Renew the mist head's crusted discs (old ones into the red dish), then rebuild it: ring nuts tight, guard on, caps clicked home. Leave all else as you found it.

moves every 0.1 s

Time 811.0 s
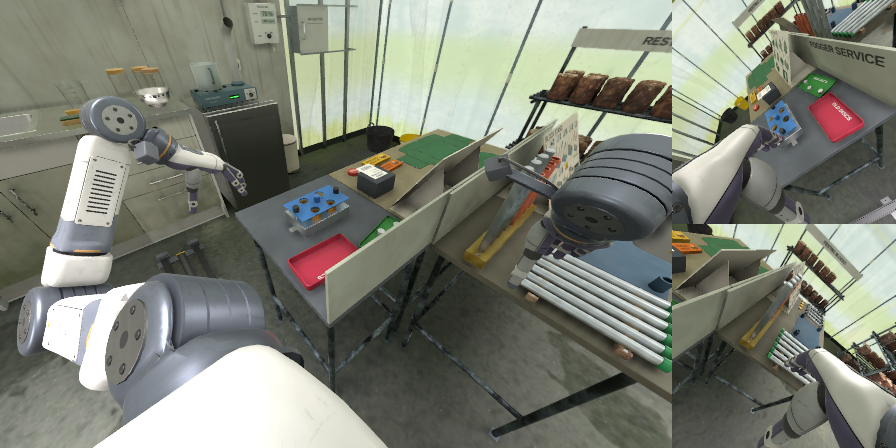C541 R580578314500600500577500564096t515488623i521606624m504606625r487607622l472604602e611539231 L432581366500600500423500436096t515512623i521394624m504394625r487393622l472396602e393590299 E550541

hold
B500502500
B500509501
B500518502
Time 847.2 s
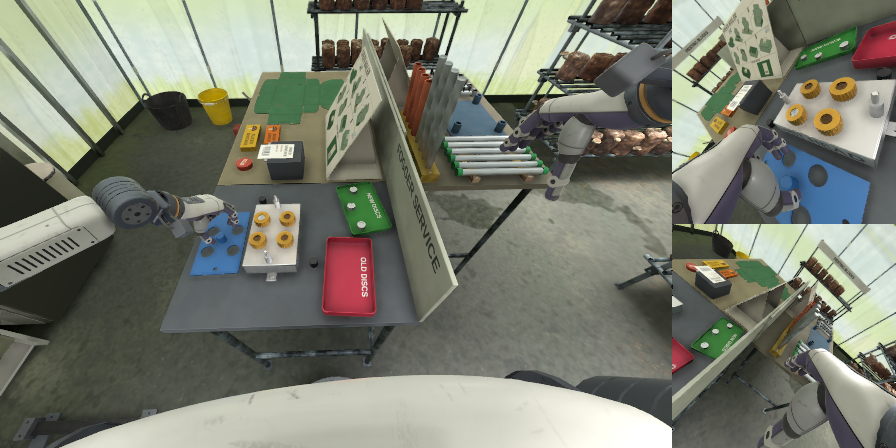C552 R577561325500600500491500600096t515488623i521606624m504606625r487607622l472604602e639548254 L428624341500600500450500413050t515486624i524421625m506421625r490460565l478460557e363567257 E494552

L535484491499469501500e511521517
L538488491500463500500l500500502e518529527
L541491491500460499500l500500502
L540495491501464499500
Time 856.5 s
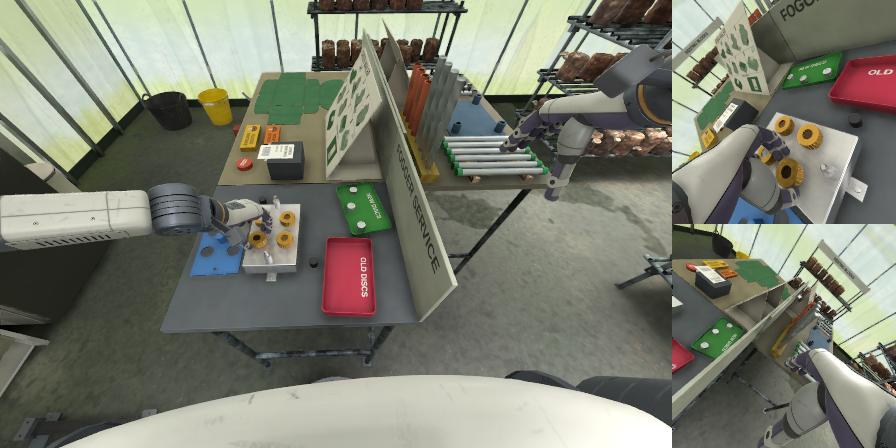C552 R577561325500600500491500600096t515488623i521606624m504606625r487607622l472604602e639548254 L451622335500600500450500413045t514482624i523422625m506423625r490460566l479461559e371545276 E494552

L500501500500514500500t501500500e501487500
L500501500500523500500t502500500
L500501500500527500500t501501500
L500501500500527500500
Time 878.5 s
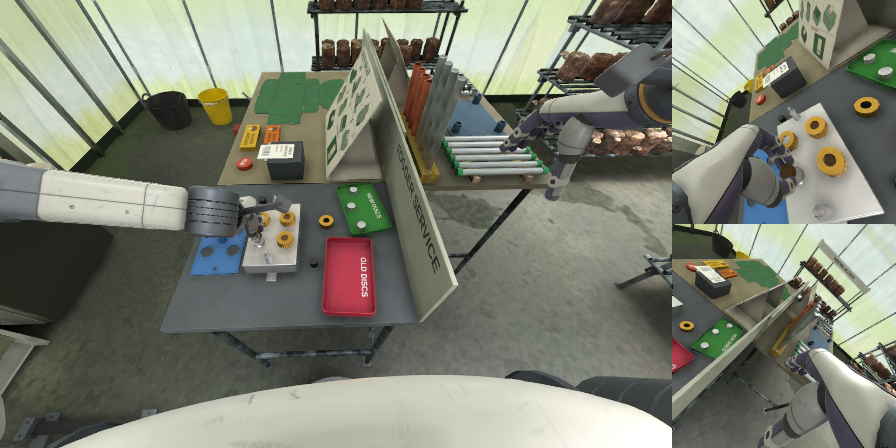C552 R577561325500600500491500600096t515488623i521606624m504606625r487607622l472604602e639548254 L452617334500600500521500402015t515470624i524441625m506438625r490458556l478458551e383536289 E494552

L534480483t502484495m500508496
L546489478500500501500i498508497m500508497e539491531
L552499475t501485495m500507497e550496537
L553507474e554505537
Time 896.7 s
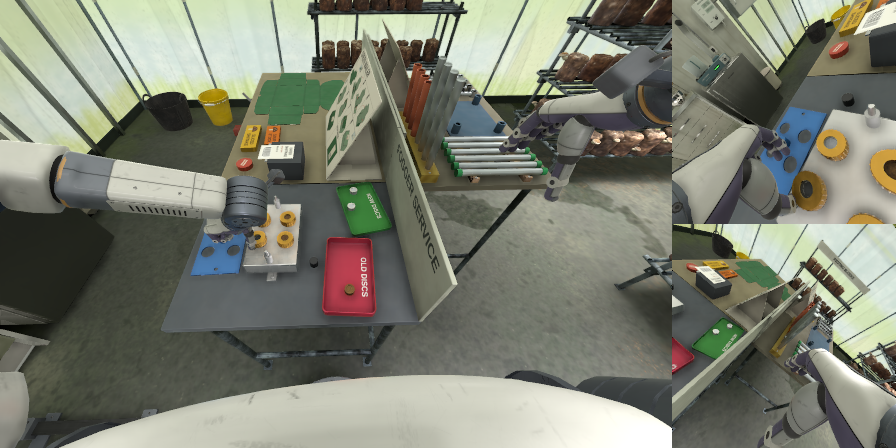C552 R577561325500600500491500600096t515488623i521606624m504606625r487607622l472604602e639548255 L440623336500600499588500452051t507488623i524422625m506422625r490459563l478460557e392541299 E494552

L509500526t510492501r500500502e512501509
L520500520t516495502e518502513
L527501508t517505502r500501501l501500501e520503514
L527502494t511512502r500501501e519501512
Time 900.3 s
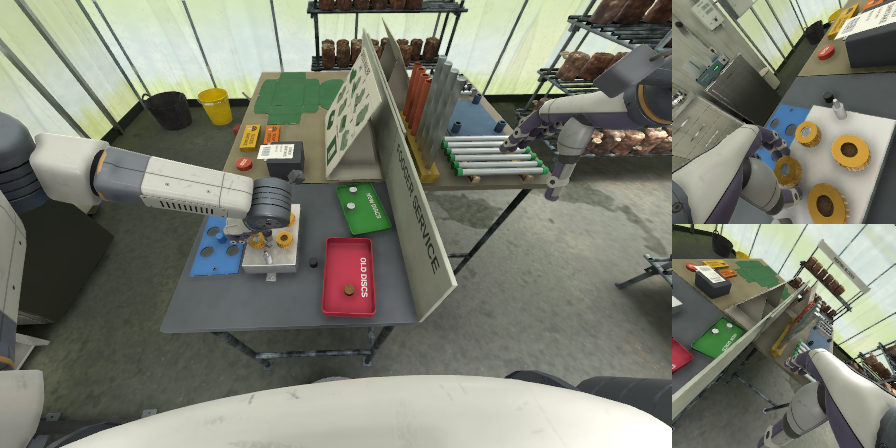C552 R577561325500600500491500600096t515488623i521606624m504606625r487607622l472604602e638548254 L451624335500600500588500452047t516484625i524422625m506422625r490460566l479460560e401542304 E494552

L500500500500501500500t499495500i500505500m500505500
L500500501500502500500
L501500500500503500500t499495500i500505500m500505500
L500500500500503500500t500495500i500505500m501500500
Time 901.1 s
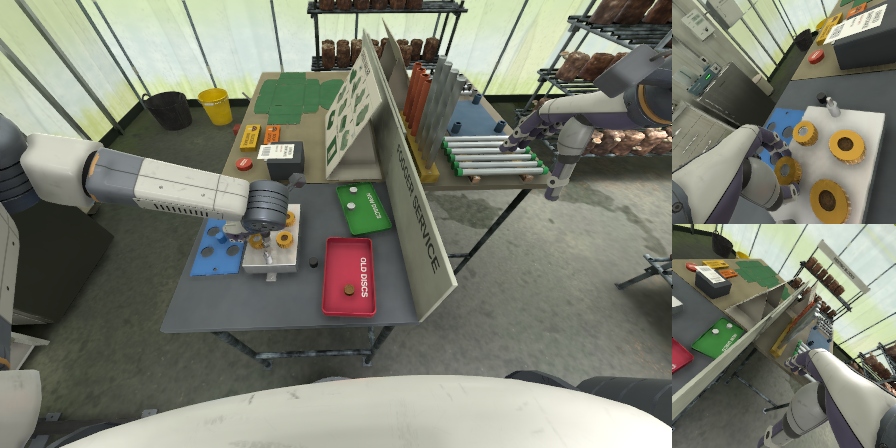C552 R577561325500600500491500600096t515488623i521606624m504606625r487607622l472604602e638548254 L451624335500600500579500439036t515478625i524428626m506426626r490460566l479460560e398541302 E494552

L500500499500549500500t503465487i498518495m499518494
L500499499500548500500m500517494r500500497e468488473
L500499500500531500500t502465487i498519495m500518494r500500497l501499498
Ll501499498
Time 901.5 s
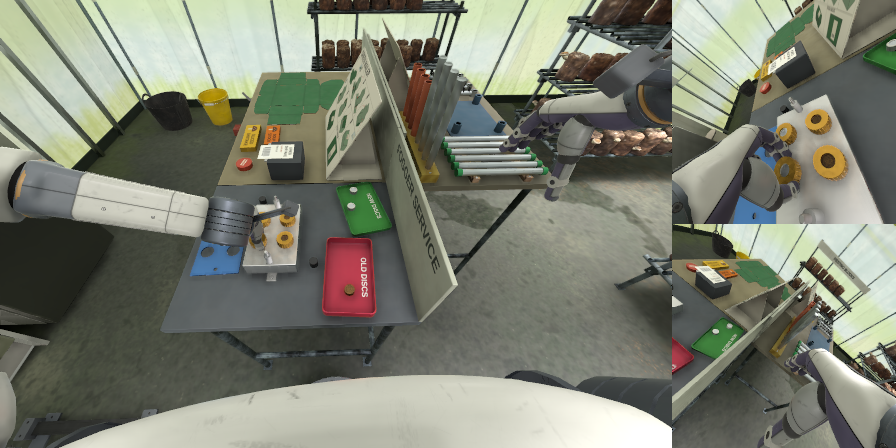C552 R577561325500600500491500600096t515488623i521606624m504606625r487607622l472604602e639548254 L451624335500600500531500405033t516476624i525429625m506428625r490460562l479460556e388536294 E494552

Lr500500497l501499498
Lr500499497l500500498
hold
Lr500499497l500500498
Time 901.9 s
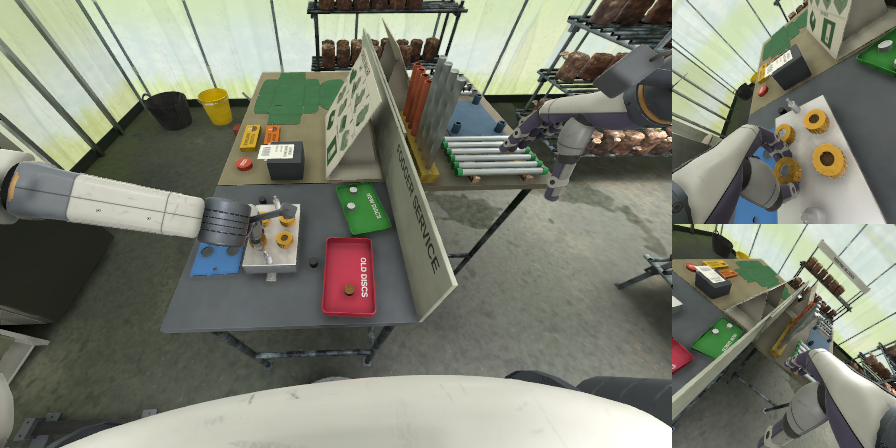C552 R577561325500600500491500600096t515488623i521606624m504606625r487607622l472604602e639548254 L451624335500600500530500405033t515477625i525430626m506428625r490459559l479460554e387536293 E494552

hold
hold
L499499501500501500500r500499499l500499498
hold
hold
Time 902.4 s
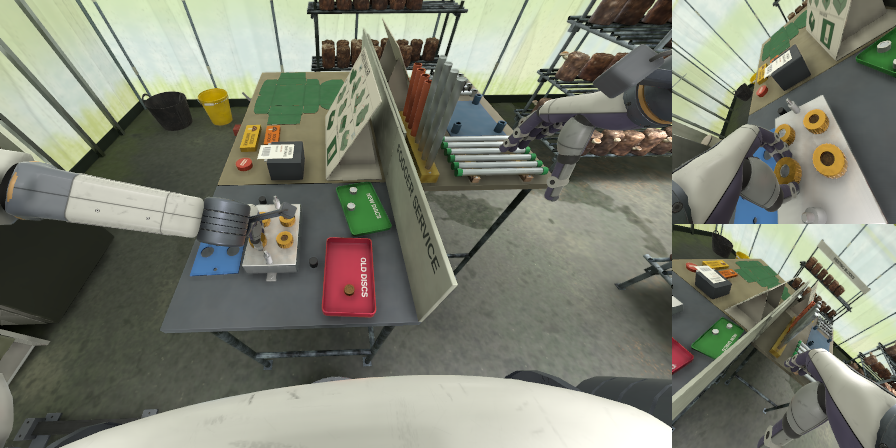C552 R577561325500600500491500600096t515488623i521606624m504606625r487607622l472604602e638548254 L451624335500600500529500404033t515477625i525430626m506428625r490458556l478458551e387536293 E494552

L500499501500518500500r499499499e483509485
L500499500500536500500e468514470
L499499500500545499500e466512464
L499499501501543499500e472510467
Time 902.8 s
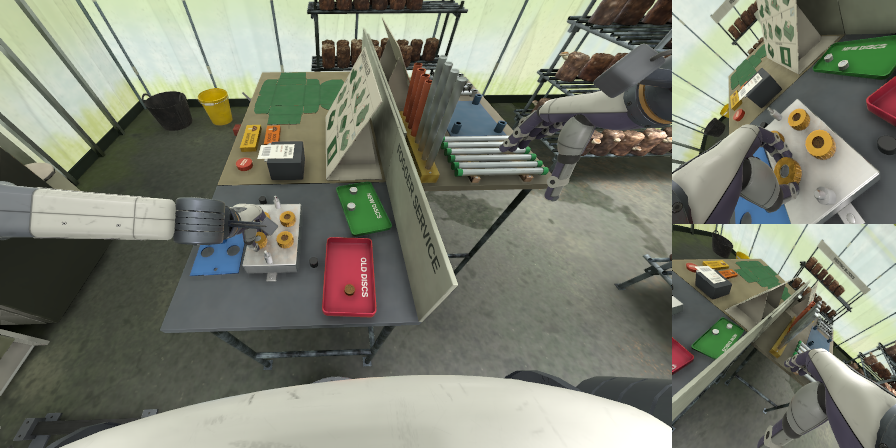C552 R577561325500600500491500600096t515488623i521606624m504606625r487607622l472604602e639548254 L452624335500600499483499401033t515477625i525431626m506429625r490457556l478458551e378540285 E494552

L499498502501529499500
hold
L500499502
hold
hold
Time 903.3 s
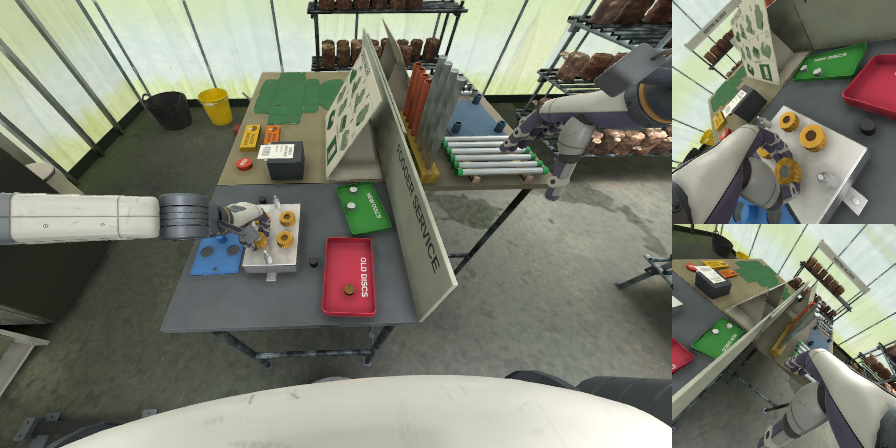C552 R577561325500600500491500600096t515488623i521606624m504606625r487607622l472604602e639548254 L451624335500600500466500406033t516478625i525431626m506429625r490457556l478458551e373541279 E494552

L500499501500518500500
L500499501500534500500
L500499501500534500500
L501499501500526500500e512470507
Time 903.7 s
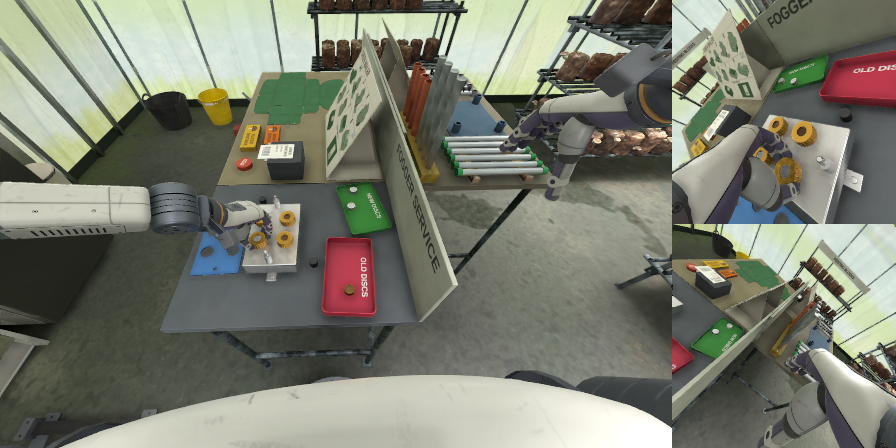C552 R577561325500600500491500600096t515488623i521606624m504606625r487607622l472604602e639548254 L451624334500600499441499419033t516478625i525431626m506429625r490457556l478458551e374536278 E494552

L500499502500521500500
L500499502501519500500e511480507
L500499503501518499500
hold
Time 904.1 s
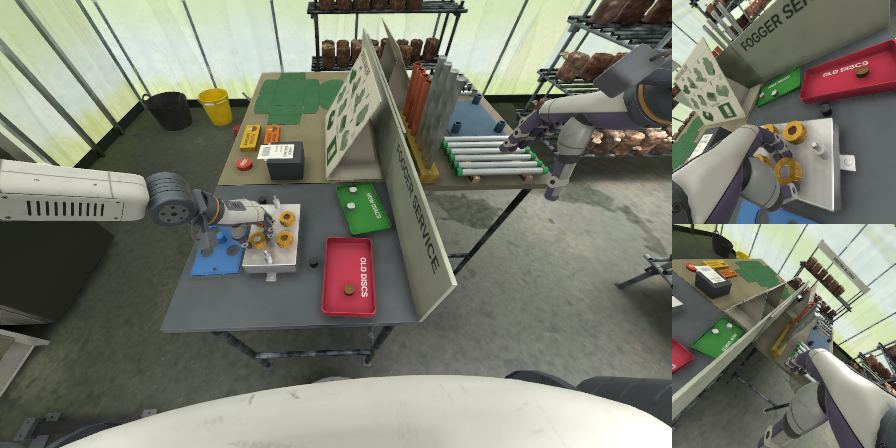C552 R577561325500600500491500600096t515488623i521606624m504606625r487607622l472604602e638548254 L451624334499600500419499442033t516478625i525431626m506429625r490457556l478458551e377529281 E494552

L501498503500505499500
hold
hold
L501499502501501500500
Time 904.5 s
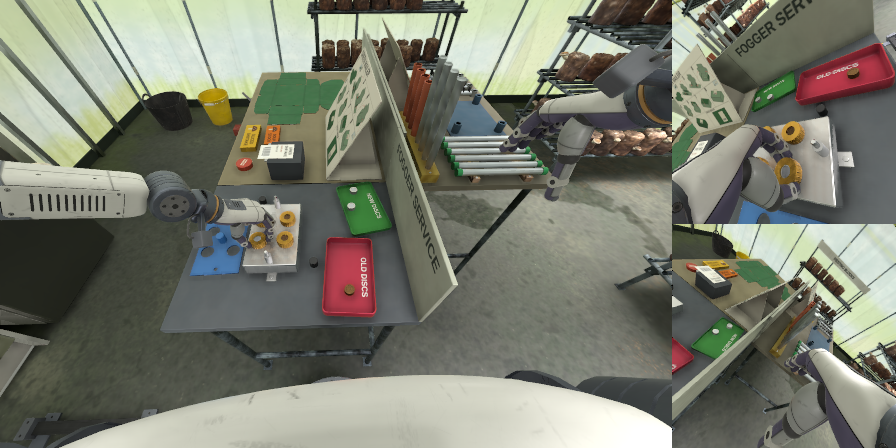C552 R577561325500600500491500600096t515488623i521606624m504606625r487607622l472604602e639548254 L451624334500600499416499446033t516478625i525431626m506430625r490457556l478458551e377530281 E494552

L501499503501510500500e490522495
L501499503500521500500e486541494
L500499503500527499500
L500499502500533499500
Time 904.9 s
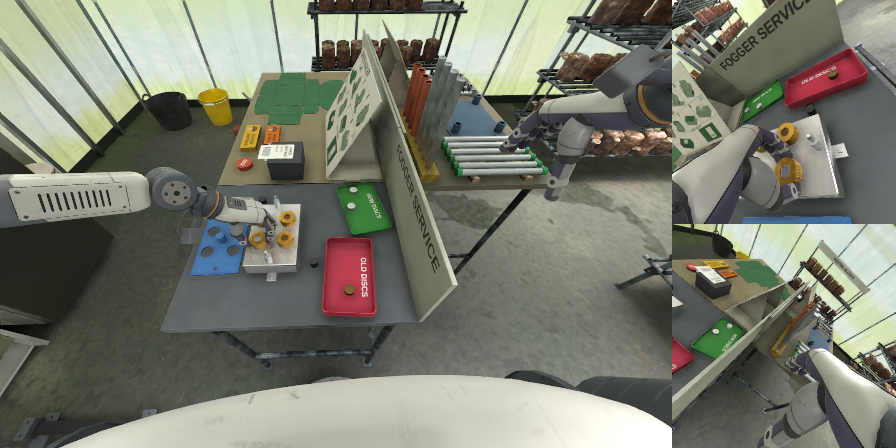C552 R577561325500600500491500600096t515488623i521606624m504606625r487607622l472604602e639548254 L451624335499600499408499462033t517478625i525431625m506430625r490457556l478458551e373541279 E494552

L501499502501540499500
L501498503500532499500
L501498503500516499500
Lt497463486i497517495m500514494
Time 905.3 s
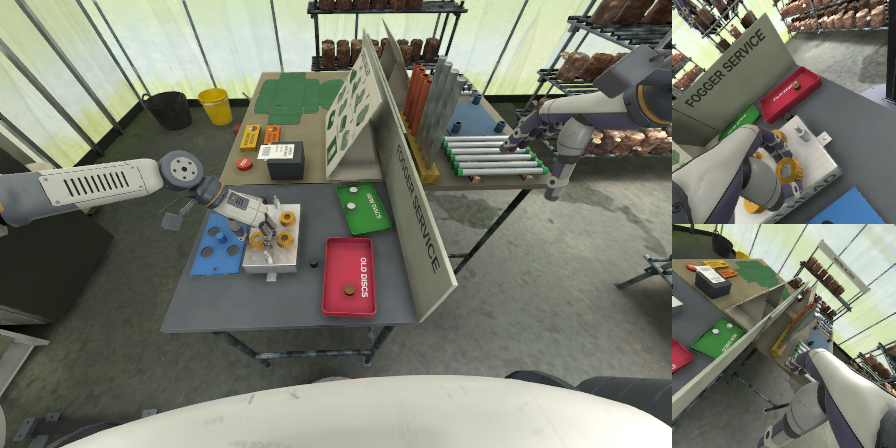C552 R577561325500600500491500600096t515488623i521606624m504606625r487607622l472604602e639548254 L451624334500600499400500506032t520478625i525431626m506431625r490457556l478458551e376548283 E494552

hold
hold
L502498502501511500500t495464486
L502498502501520500500
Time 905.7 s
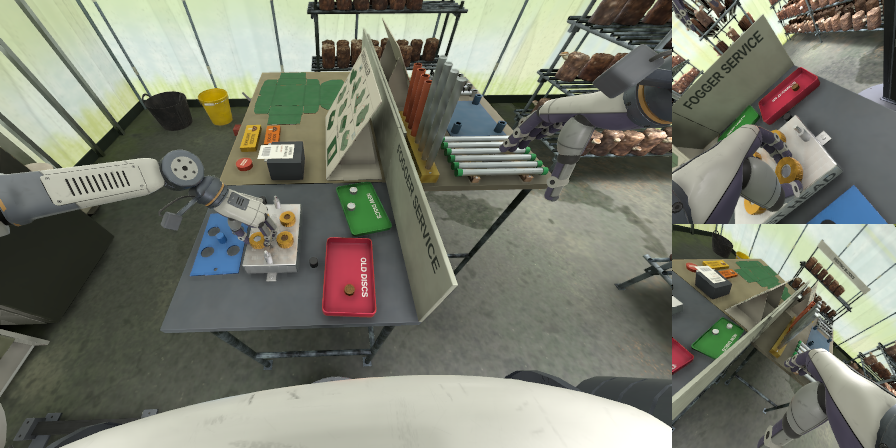C552 R577561325500600500491500600096t515488623i521606624m504606625r487607622l472604602e639548254 L451624335500600500400500507033t520478625i524430626m506430625r490457556l478458551e376549284 E494552

L502498502500517499500t493464486
L502498501
L502498500500503500500t487464486i498518494m501513495
hold
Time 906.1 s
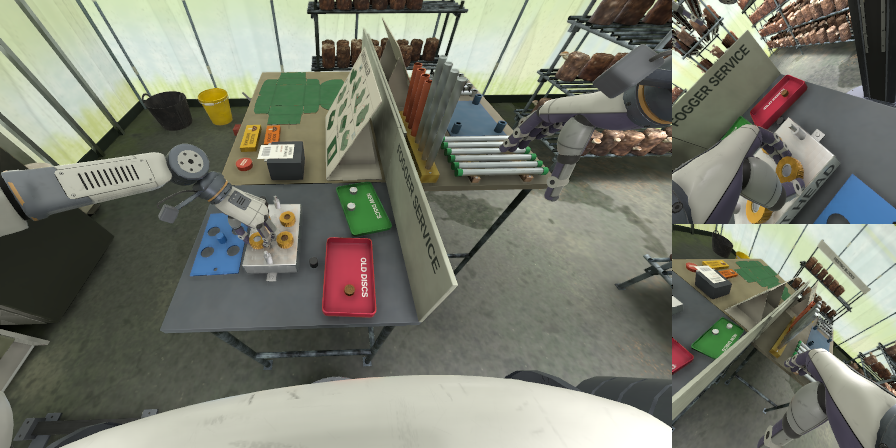C552 R577561325500600500491500600096t515488623i521606624m504606625r487607622l472604602e639548254 L451624335500600500403500524032t525477624i524430626m505431625r490457556l478458551e378550286 E494552

Lt486464486
Lt494482496i499509498m501507498
L501499501t501500500i500500501m500501500
Lt500502500i500498500m500498500
L501499500t499504500i500496500m500496500
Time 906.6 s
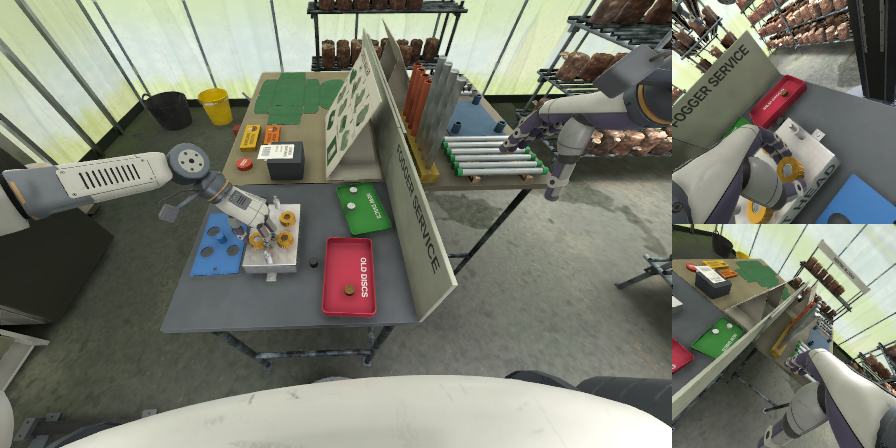C552 R577561325500600500491500600096t515488623i521606624m504606625r487607622l472604602e639548254 L451624335500600500403500525035t527479625i524428626m505430625r490457556l478458551e378550286 E494552

L501498500t495509500i499490500m500489500r500501502l500501501
L501497500t491509500i500492500r500502506l501502505
L501494500t491506499i500496499m501493500l500501504
L501491499500501500500t494501500r500501503l501502504e501493501
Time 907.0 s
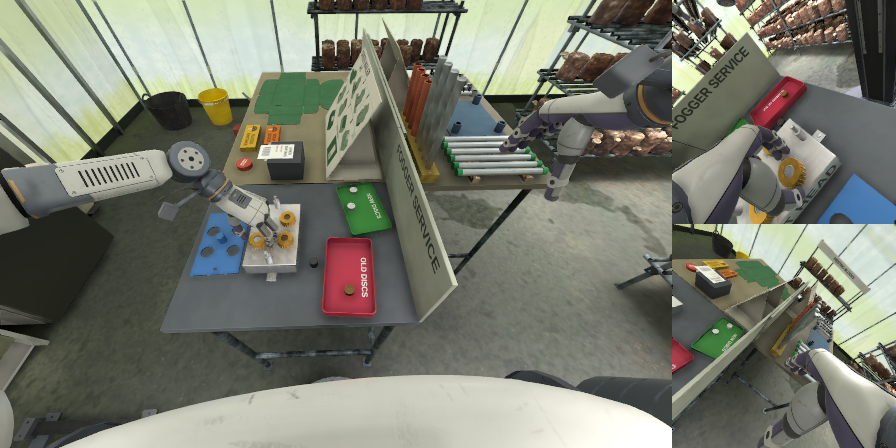C552 R577561325500600500491500600096t515488623i521606624m504606625r487607622l472604602e639548254 L451622335500600500403500526053t519488624i524420626m506420625r490459561l478460554e378550286 E494552

L503488500500506500500t497498500r500500505l501501504
L506488500500515500500m500501500l501501504
L510490501500525500500
L514493501500535500500t499499500e528499527
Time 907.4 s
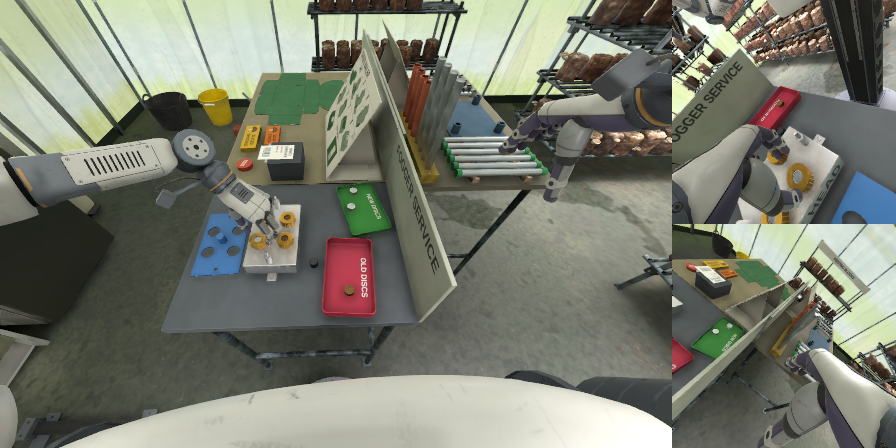C552 R577562325500600500491500600096t515488623i521606624m504606625r487607622l472604602e639548254 L454618335500600500410500544051t516486624i524421625m506420625r490459565l479461559e382549290 E494552

L516496501500542500500r500500501l500500501e536498532
L516498501500544501500
L516499500500544501500
L516502500500544500500e542501526
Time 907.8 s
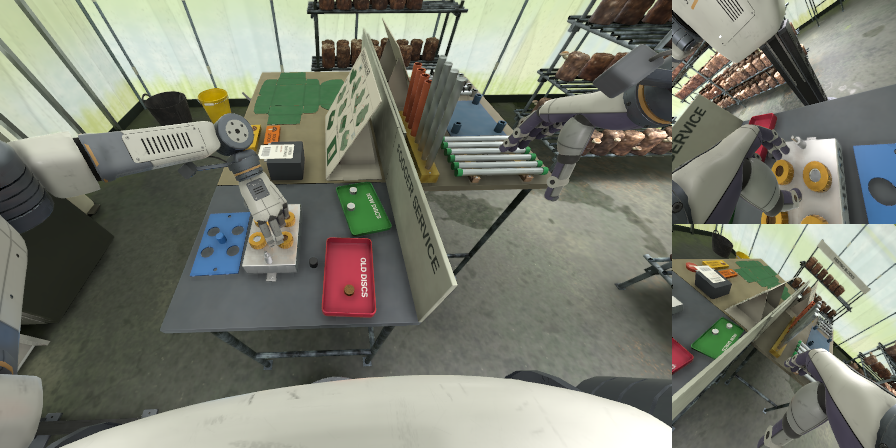C552 R577561325500600500491500600096t515488623i521606624m504606625r487607622l472604602e638548254 L460617335500600500450500587050t515486624i524421625m506421625r490459566l478461560e397549302 E494552

L516502500500544500500e541501523
L516504501500542501500e540499519
L514507500500533501500e534501515
L512511500500523500500
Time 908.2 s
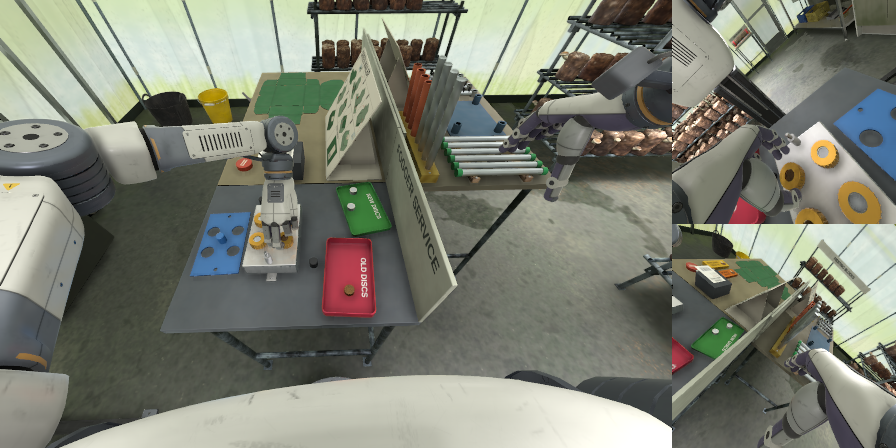C552 R577561325500600500491500600096t515488623i521606624m504606625r487607622l472604602e638548254 L466618335500600500505500600050t515486624i524421625m506421625r490459566l478461560e413549310 E494552

L508511501500513500500
L503513501
L500511500
hold
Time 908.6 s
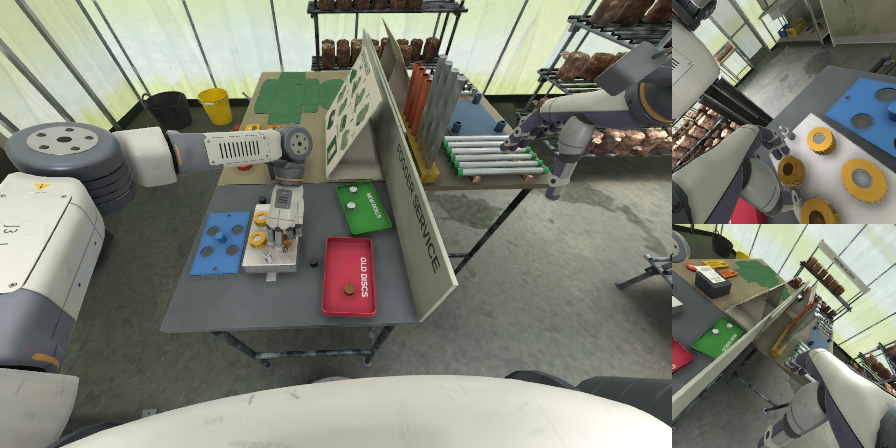C552 R577561325500600500491500600096t515488623i521606624m504606625r487607622l472604602e638548254 L468623335500600500517500599050t515486624i524421625m506421625r490459566l478461560e417551312 E494552

hold
L500500500
hold
Lt500495500i500505500m500505500
L500500500500499500500
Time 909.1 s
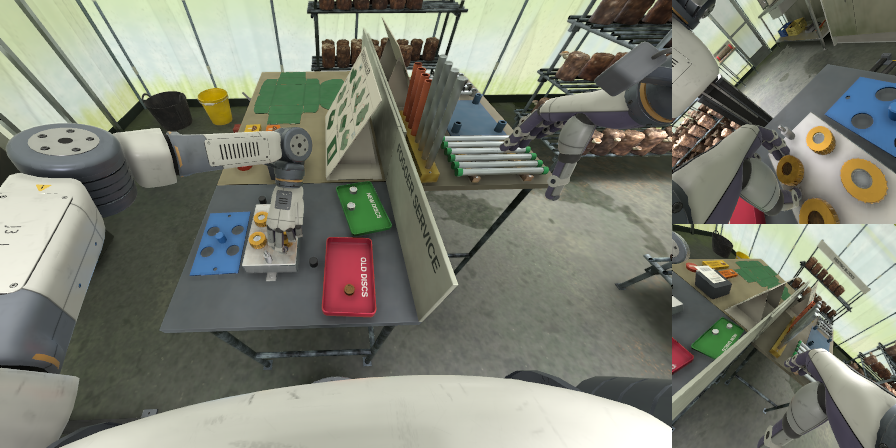C552 R577561325500600500491500600096t515488623i521606624m504606625r487607622l472604602e639548254 L468623335500600500517500599046t515483624i524423625m506423625r490459566l478461560e417551312 E494552

L500500500500498500500m500505500
L500500500500498500500t500496500i500504500m500505500
L500500500500498500500t500496500i500504500m500505500
L500500500500498500500t500496500i500501500m500499500
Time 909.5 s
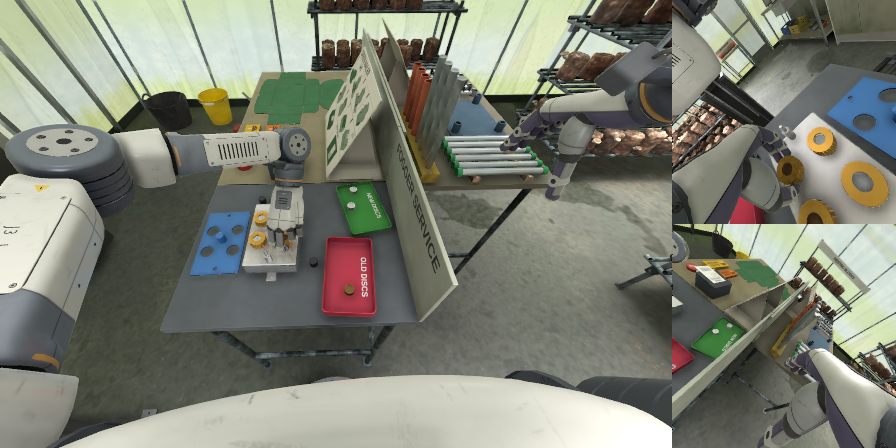C552 R577561325500600500491500600096t515488623i521606624m504606625r487607622l472604602e639548254 L468623335500600500514500599038t515480625i524427625m506427626r490459566l478461560e417552312 E494552

L500500500500497500500t500499500m500501500
L500500500500497500500t501487497i499506499m500507498r500500499l501499499
L500500500500497500500t502474492i498513497m500514495r500500497l501500497
Lt504466488i498518496m499518494
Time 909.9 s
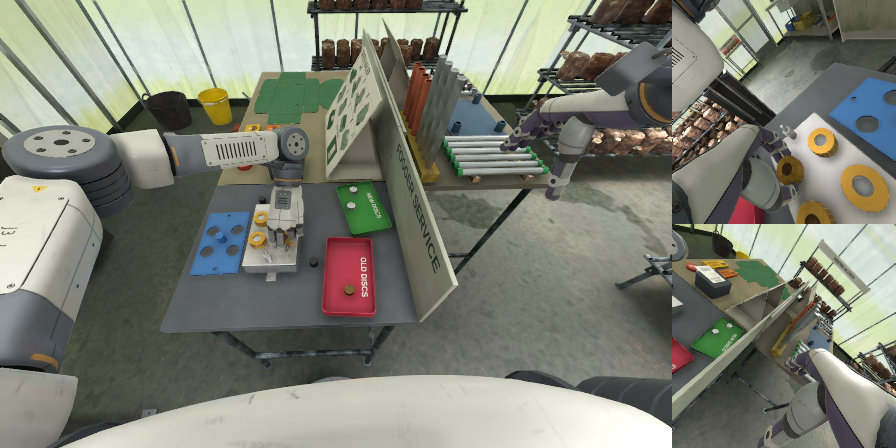C552 R577561325500600500491500600096t515488623i521606624m504606625r487607622l472604602e639548254 L468623335500600500510500600034t515477624i524428625m506428625r490459564l479461558e416552311 E494552

L500500500500497500500m499517494r500500497l501500497
L500500500500491500500t504467488i498518496m500518494r500500497l501500497
L501500500500483499500e489501496
L501500500500475499500t505467488r500500497l500500498
